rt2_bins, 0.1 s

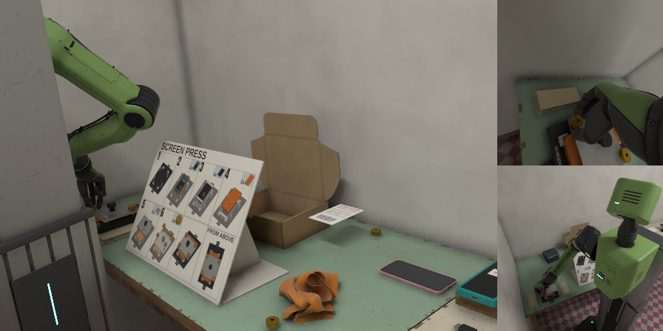R 262 -416 50, -4 7 -100, 46 -89 -8, 24, tips 11 27 124, 25 66 125, 6 67 125, -10 40 60. Base. Camera -1047 456 528, 60 -76 -26, -80 -60 -10

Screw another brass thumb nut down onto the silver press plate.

0 128 128 128 125 125 171 196 130 130 128 127 127 128 128 127 128 128 128 131 128 128 128
